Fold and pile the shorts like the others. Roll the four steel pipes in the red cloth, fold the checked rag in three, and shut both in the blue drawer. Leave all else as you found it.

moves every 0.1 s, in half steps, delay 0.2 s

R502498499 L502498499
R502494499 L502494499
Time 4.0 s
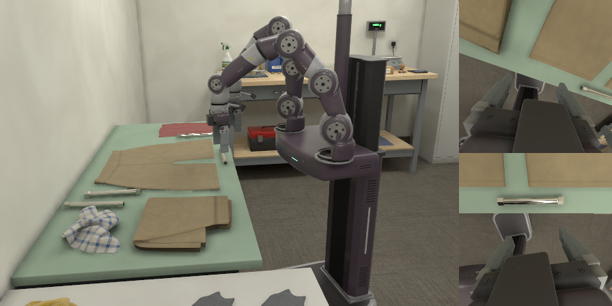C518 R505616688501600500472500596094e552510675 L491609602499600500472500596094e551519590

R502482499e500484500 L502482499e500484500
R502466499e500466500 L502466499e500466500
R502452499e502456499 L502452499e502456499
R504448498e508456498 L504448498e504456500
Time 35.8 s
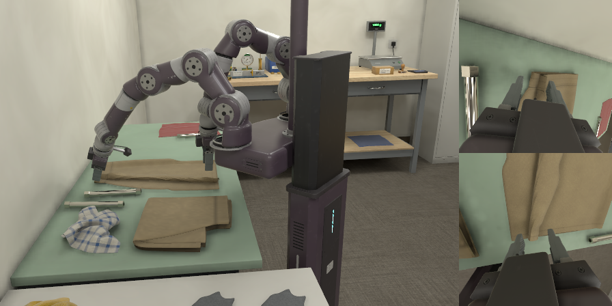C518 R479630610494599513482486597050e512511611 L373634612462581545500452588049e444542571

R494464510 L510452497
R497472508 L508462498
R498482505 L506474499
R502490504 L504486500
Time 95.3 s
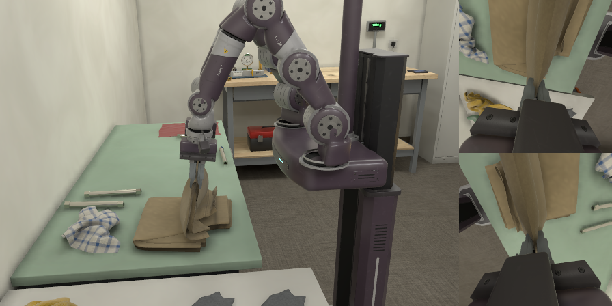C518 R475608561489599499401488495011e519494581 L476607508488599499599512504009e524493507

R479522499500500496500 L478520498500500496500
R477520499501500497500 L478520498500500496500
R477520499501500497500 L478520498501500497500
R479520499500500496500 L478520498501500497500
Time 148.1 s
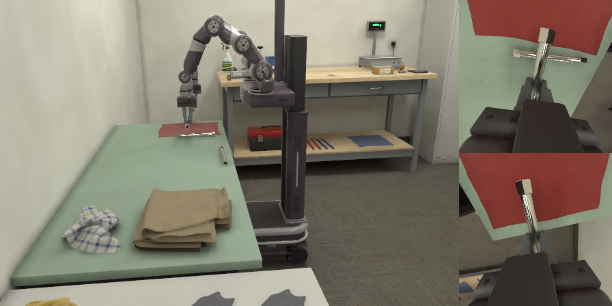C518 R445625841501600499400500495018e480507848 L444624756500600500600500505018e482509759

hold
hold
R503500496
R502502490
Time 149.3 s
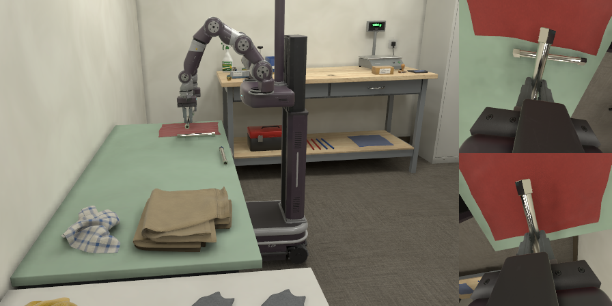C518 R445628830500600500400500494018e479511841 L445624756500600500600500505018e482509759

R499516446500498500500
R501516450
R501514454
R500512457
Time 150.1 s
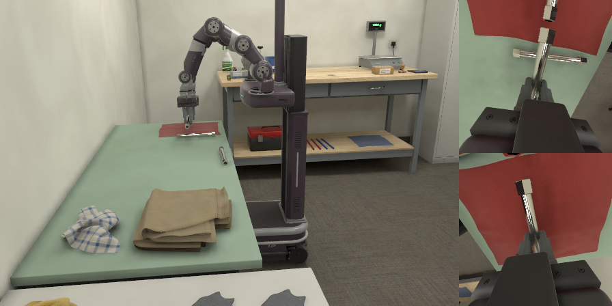C518 R444636809501600501400501493018e477520827 L445624756500600500600500505018e482509759

R502500495
hold
hold
hold
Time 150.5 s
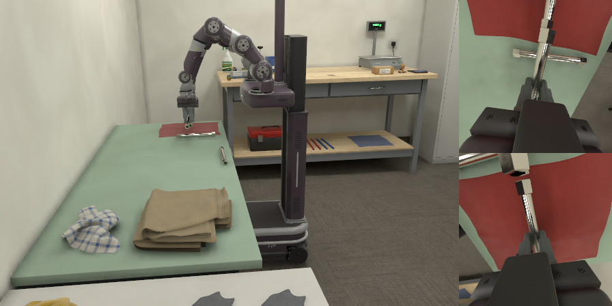C518 R444637806500600500400500493018e477521825 L445624756500600500600500505018e482509759

hold
hold
R502498504
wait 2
R501498502
hold
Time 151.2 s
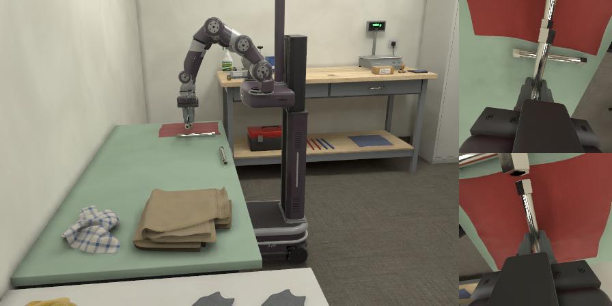C518 R444637806500600500400500493018e477521825 L445624756500600500600500505018e482509759

hold
R499500503
R496504502
R495510503
R493514504501498502500
R492518502
R492518502
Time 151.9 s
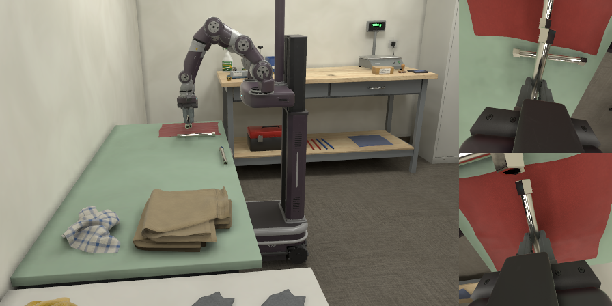C518 R443639806500600500400500493018e476523825 L445624756500600500600500505018e482509759

R492516502
R495514503
R499510503
R501508502
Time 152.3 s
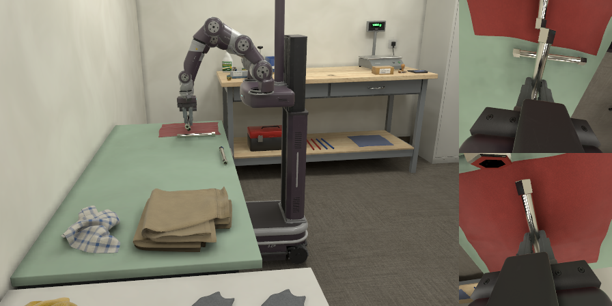C518 R440643806500600500400500492018e474527824 L445624756500600500600500505018e482509759

R503506501500498500500
R503506501
R501506502
R501504502
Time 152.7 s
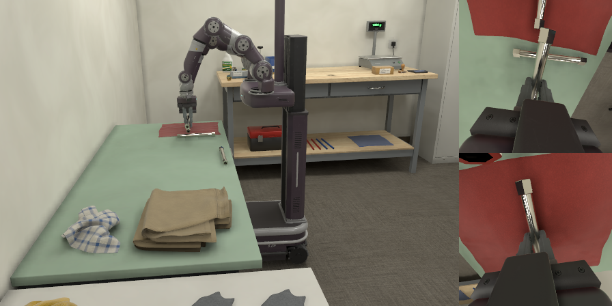C518 R440645807500600500400500491018e473529824 L445624756500600500600500505018e482509759

R503502501
R503502501500500500510
hold
hold
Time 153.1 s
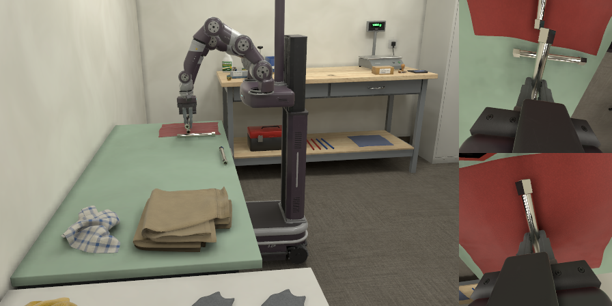C518 R440647807500600500400500491018e472530824 L445624756500600500600500505018e482509759

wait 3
R503498501498500501506
hold
hold
R501498502
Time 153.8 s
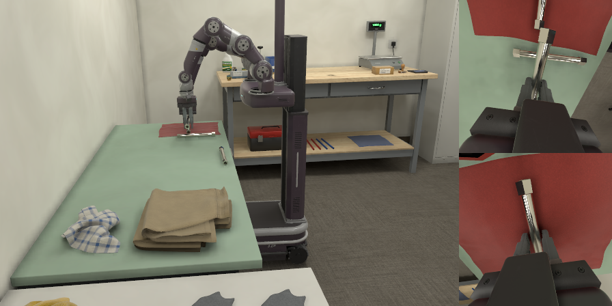C518 R440647806500600500400500491028e472530824 L445624756500600500600500505018e482509759

hold
R501494502
R501488502
R501482502500500500503
R503476501
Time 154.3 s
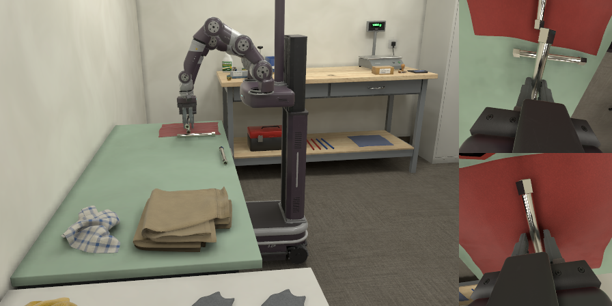C518 R440646807500600500400500491034e472530824 L445624756500600500600500505018e482509759

R504470503 L503498505
R502468504 L503498510
R500466504 L502498517
R502466504500500500503 L503500523
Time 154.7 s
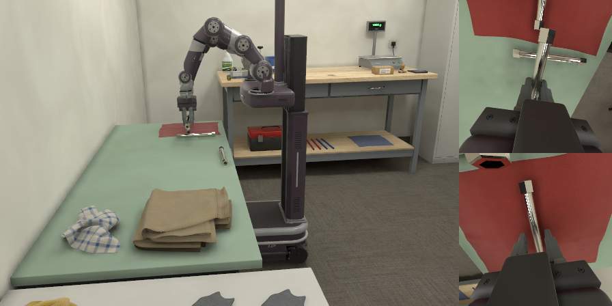C518 R440641807500600500400500491037e474526825 L445625757500600500600500505018e482509759

R501468502 L502500530
R502472504 L503502537500498500500
R501476515500504500500 L503502541
R500476527500508500503 L504502546
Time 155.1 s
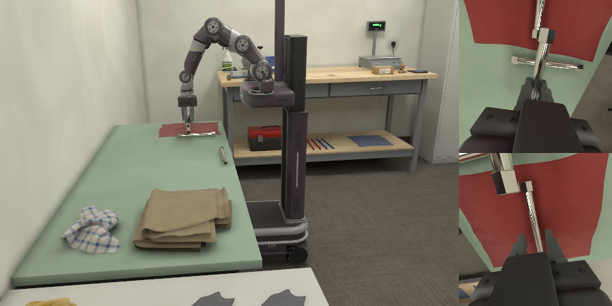C518 R440635807499600500400499491040e476521827 L445625762500600500600500505018e482509762

R500476543500512500500 L504502550
R502478560502518499500 L505502554501498502500
R500478574500524500500 L504504555
R500476586500526500503 L505504556
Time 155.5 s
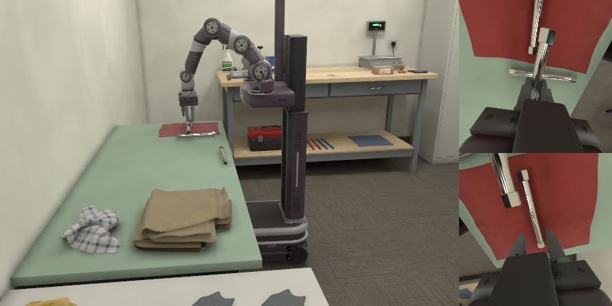C518 R440630814499600500400499498043e477517831 L446626772500600500600500506018e481510768

R499476593502528499500 L505504556
R500478595502530499500 L504504555500498500500
R502482594500530500500 L504504555
R501482588500526500503 L503502553
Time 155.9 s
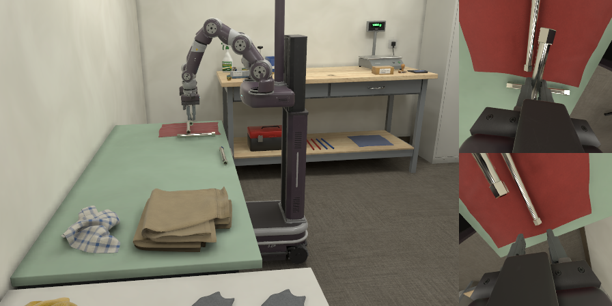C518 R440625832500600500402500518046e478511841 L446627784500600500600500507018e482511775

R500484577503522501500 L504502550
R500488565503520501500 L504502546500498500500
R500490547502516499500 L503502539
R501494531502510499500 L503502537
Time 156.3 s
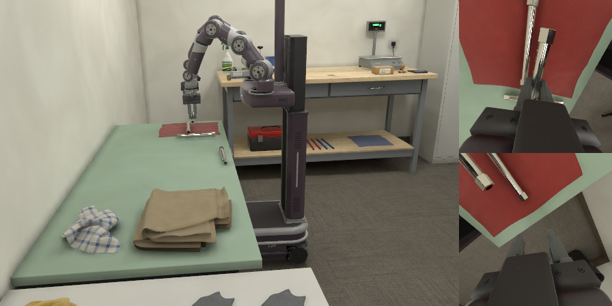C518 R440622850499600499407500536049e480507853 L447629795500600500600500508018e482513783

R501496515 L504502529
L503500523
L502500517
L503500510
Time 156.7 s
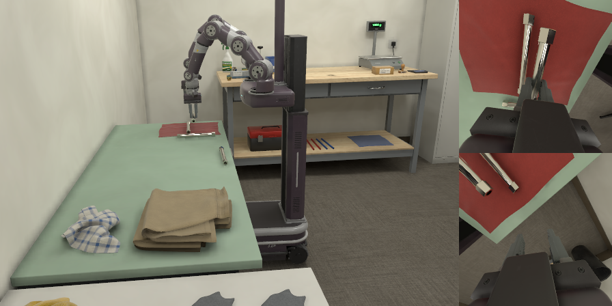C518 R440621856500600500409500542049e480506857 L447629803500600499600500508018e482514788

L502498504
hold
hold
hold
hold
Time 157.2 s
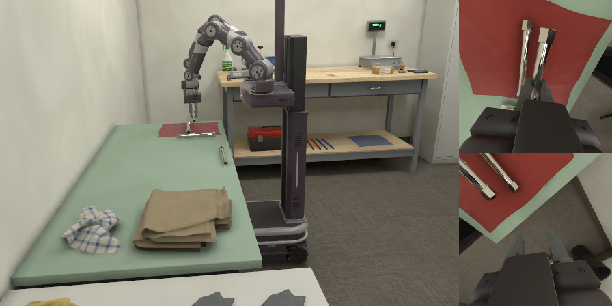C518 R440621856500600500409500542049e480506857 L447630805500600500600500508018e482515789

hold
R501498497
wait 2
R504498498
hold
L502500499
L502502499
L502506499
L501514502501498502500
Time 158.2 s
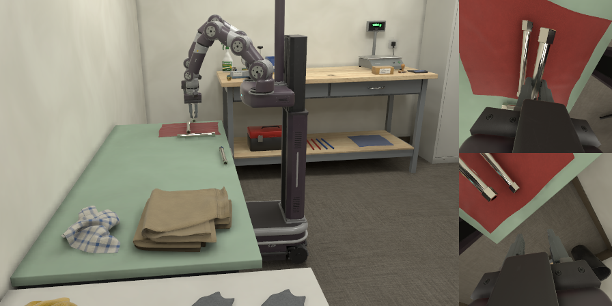C518 R440621855500600500409500542049e480506857 L447630805500600500600500508018e482515789

L500522504
L498524505
L500528504
L500528504
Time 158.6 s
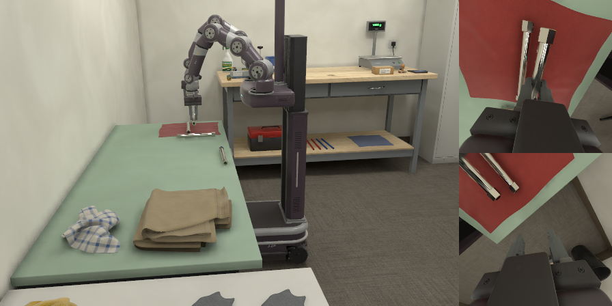C518 R440621855500600500409500542049e480506857 L447634806500600500600500509018e481517790

L499526503
L499522503
L501518502
L500512500
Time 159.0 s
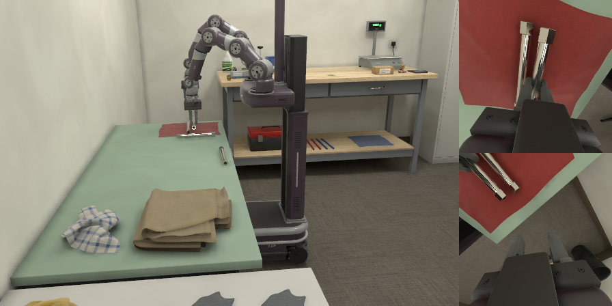C518 R440621855500600500409500542049e480506857 L446640806500600500600500509018e478522792

L502510499
L502508499
L502506499
L502506499
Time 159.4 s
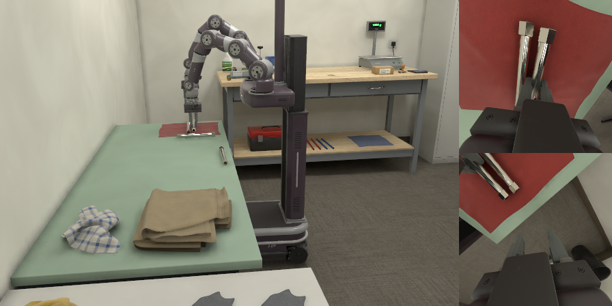C518 R440621855500600500409500542049e480506857 L446643807500600500600500509018e477525793

L502506499
L502504499
L502504499
hold
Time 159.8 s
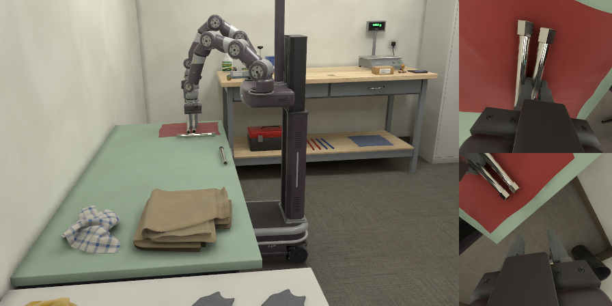C518 R440621855500600500409500542049e480506857 L446645807500600500600500509018e476527793

L502500499500500500510
hold
hold
hold
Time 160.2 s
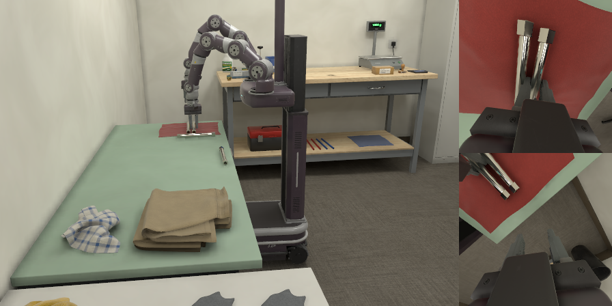C518 R440621855500600500409500542049e480506857 L446646807500600500600500509028e476527793

L504500498
L506500499
L506498499
L504492498500500500497
L502486499
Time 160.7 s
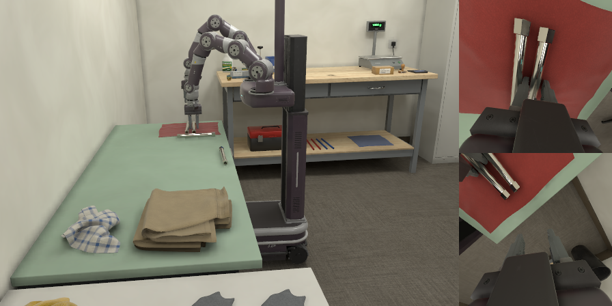C518 R440621855500600500409500542049e480506857 L446646807500600500600500509028e476527793

L502478499
L502470499
L501464497
L503464496500500500503
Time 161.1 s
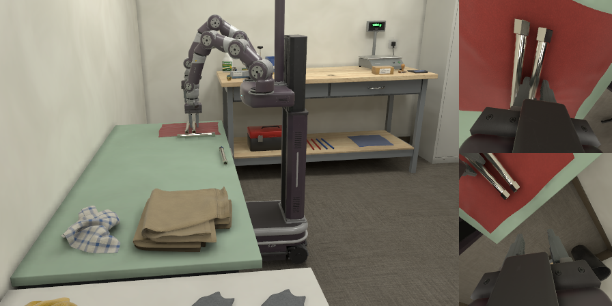C518 R440621855500600500409500542049e480506857 L447643807500600500600500509025e477525793

L501464497
L501468497
L502474499
L502482499
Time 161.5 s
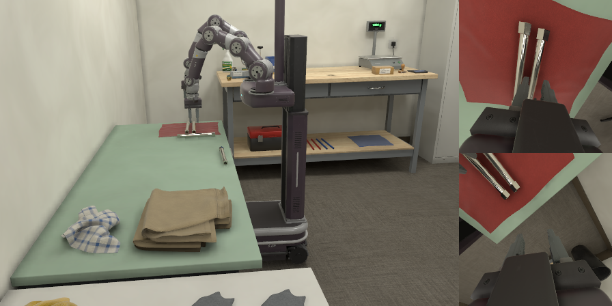C518 R440621855500600500409500542049e480506857 L447636806500600500600500509028e480520791

hold
L502496499
hold
hold
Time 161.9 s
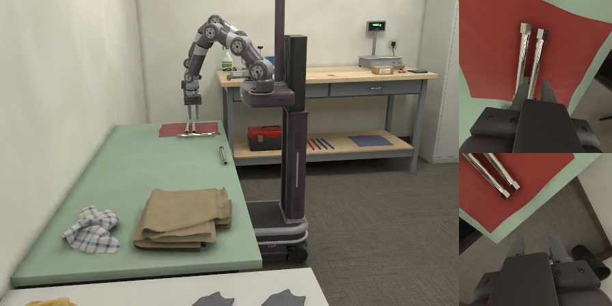C518 R440621855500600500409500542049e480506857 L447632806500600500600500509028e481517791

L503498492
L504496482500500500503
L508494469
L512492458
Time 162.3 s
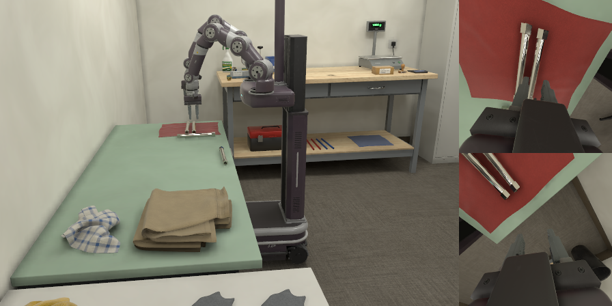C518 R440621855500600500409500542049e480506857 L447632806500600500600500509028e481517790

L514488445
L516486435500500500503
L520488422
R501498497500502500500 L522488416
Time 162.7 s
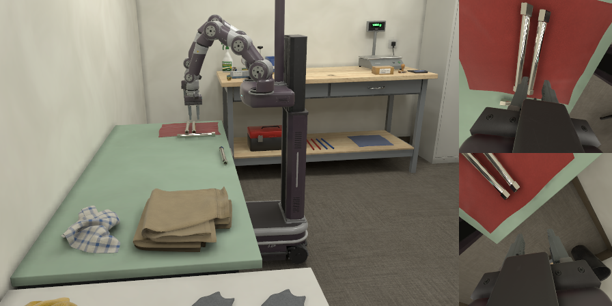C518 R440621855500600500409500542049e480506857 L448631797500600500600500509031e482514785

R503498492500504500500 L522486412
R504498487500504500500 L522484407500500500503
R507500474500508500500 L525486406
R507500462500514500500 L526488403
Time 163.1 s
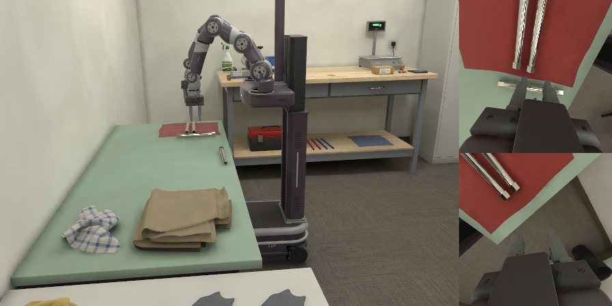C518 R440621855500600500410500543049e480506856 L452628780500600501600500509034e484509774

R511500451500518500500 L523490407
R512500442500522500497 L523490411497500499503
R514502432498524501500 L525492415
R515502425498528501500 L525496419
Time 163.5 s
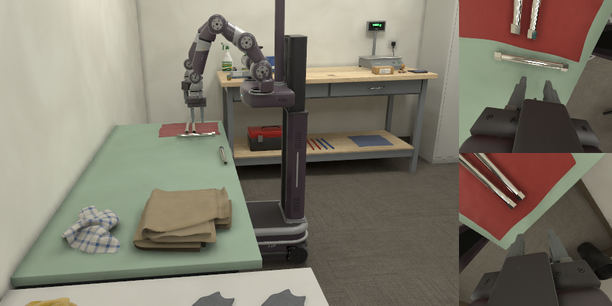C518 R441621847500600500414500551049e481507852 L457626759499600501600501509037e487506761

R516502419498530501500 L525498423500500500500
R516502415497532499500 L528498424
R518504409497534499500 L532500422
R517504408497534499497 L533502422497498499503
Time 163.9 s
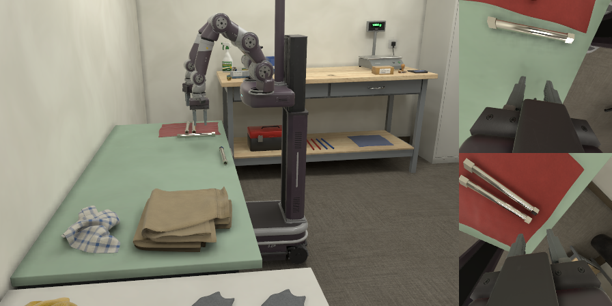C518 R444622832499600501426499568046e482507842 L461625742500600501600500509040e490505749

R519504407497534499500 L537502420
R518506405497536499500 L541502418
R519506407498536501500 L543504419
R516504410498532501500 L542504421
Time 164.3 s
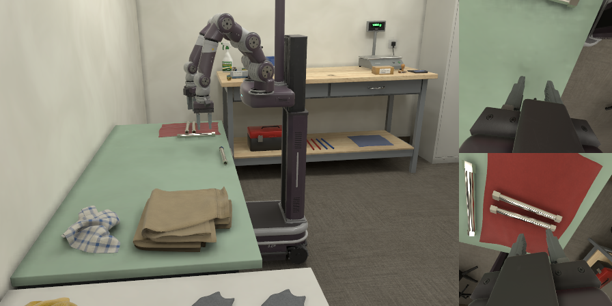C518 R447623812500600501446499584043e484510831 L468625724500600501600500510043e494506739

R516504415497530499500 L542504424
R515506417497530499500 L541506427
R515508425497526499500 L539506432500498500500
R514508432497522499497 L537506438
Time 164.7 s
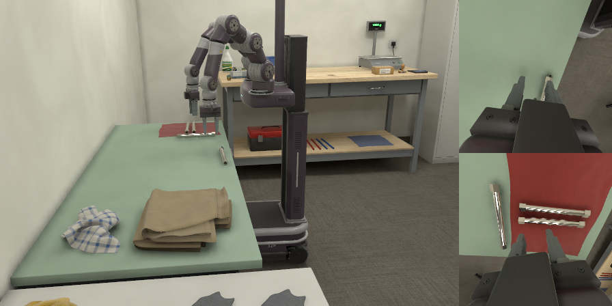C518 R450624792500600501468499595043e486515820 L477627707500600501599500510043e500507728

R511508440498518501500 L532506445
R508508451498516501500 L529506451497500499503
R507508462497512499500 L523508461
R505510470497506499500 L518510470
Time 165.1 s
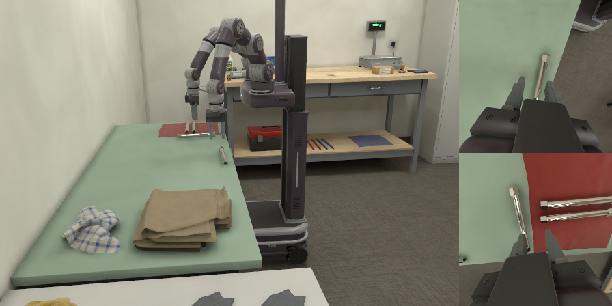C518 R452627776500600501485499599040e488521811 L484628693499600501599500511043e505510719

R503516480 L513512477
R504524487 L510518484
R503532489 L507524487
R503536492 L508526489
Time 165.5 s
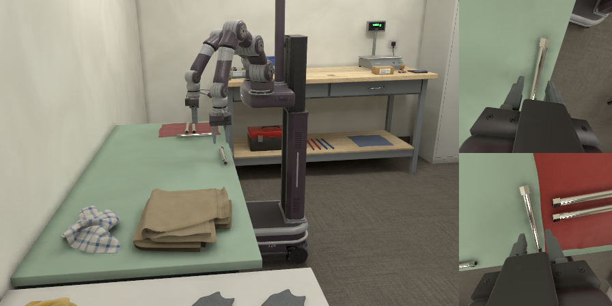C518 R453629769500600500491500600040e488525807 L488631685500600501599500511046e507513714

R502532495 L506522495
R501522497 L505514497
R503510501 L504506498
hold
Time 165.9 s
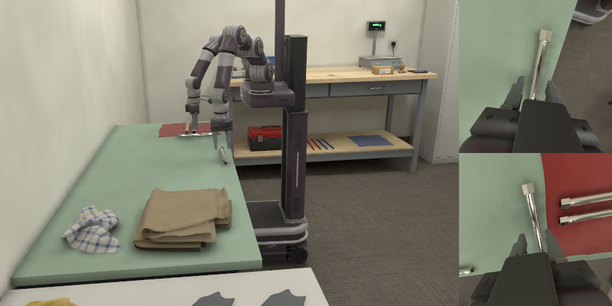C518 R453637767500600500491500600040e486531805 L489637683500600501599500511046e506518710

hold
R501498502
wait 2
R502498504 L500498504
R500498504
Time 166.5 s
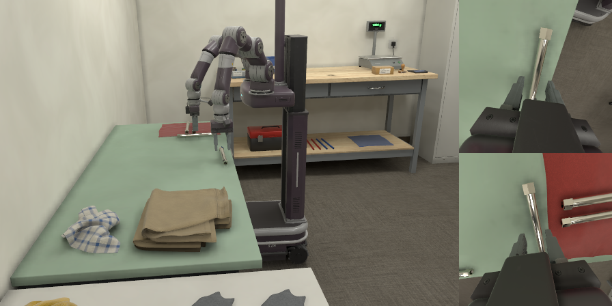C518 R453638767500600500491500600040e486532804 L490638682500600500599500511046e506519710

L500496504
L502496504
hold
hold
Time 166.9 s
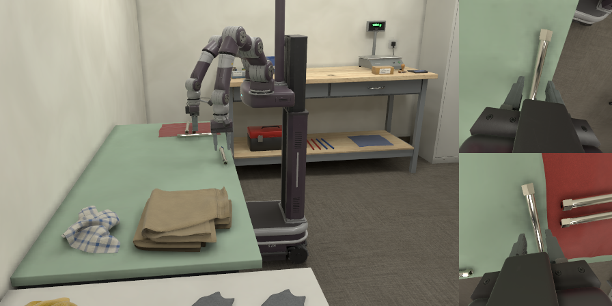C518 R453638767500600500491500600040e486532804 L489638683500600500599500511046e506519710

R502502504 L502502504
R503506505500502500497 L503506505
R503512505 L503510505
R501516506501500502500 L504514507
R501516506 L504516507
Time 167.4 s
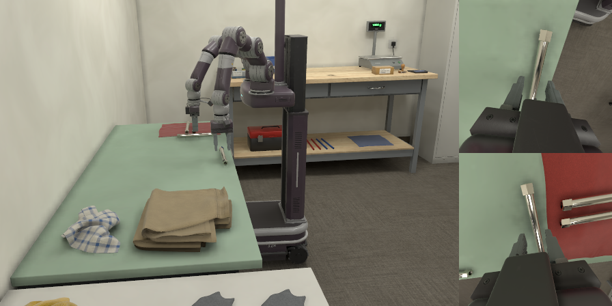C518 R453639768500600500492500600040e486533804 L490639683500600500599500511046e506519710

R503514505 L503516505
R502514504498500501500 L503514505
R501514502 L502512504
R501514502 L501512502
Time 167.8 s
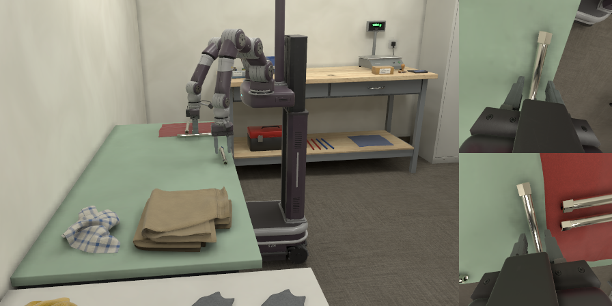C518 R453643768500600501492499600037e485535804 L490642684500600500599500511046e505522709

R502512504 L501510502
R501508502 L501508502
R501504502 L501504502
hold
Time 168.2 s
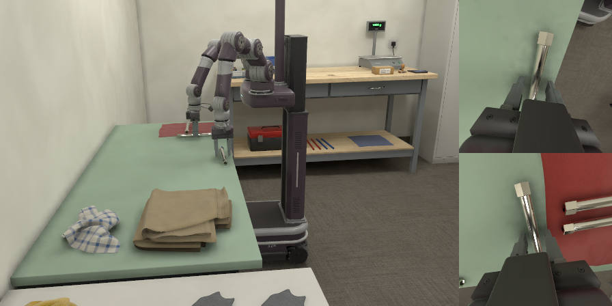C518 R453646769500600500492500600037e485537803 L490645684500600500599500511046e504524707

hold
R504498503500500500490 L502498504500500500488
hold
L503498501
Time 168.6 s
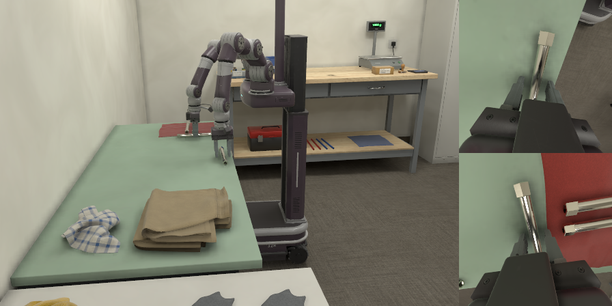C518 R453647768500600500492500600037e485538803 L490646684500600500599500511046e504525707

hold
hold
R501498502500500500491 L501498502498500501488
hold
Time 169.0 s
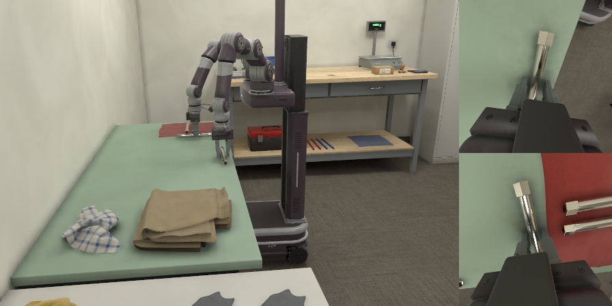C518 R453647769500600500492500600027e485538803 L490646684500600500599500511034e504525707

hold
hold
R501498502500500500491 L501498502500500500489
hold
